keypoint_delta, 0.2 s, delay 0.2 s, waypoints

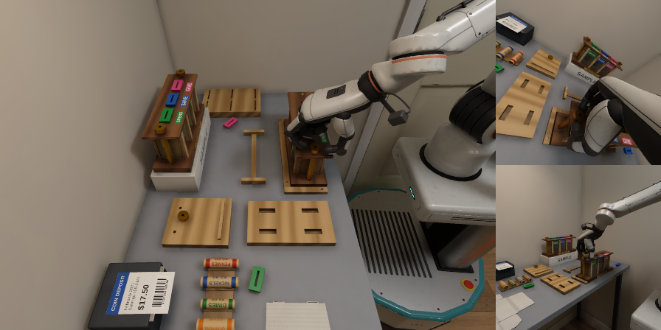R 154 490 496, -2 100 2, -95 -3 31, 20, tips 24 37 154, 24 96 156, 9 62 105, -14 57 94, -31 55 84. Base. Camera 620, -2 73 68, 100 3 0

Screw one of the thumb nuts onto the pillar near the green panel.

R500500502504500509491499481t500500500i500499500m500500500r500500500l500500500 B499500500
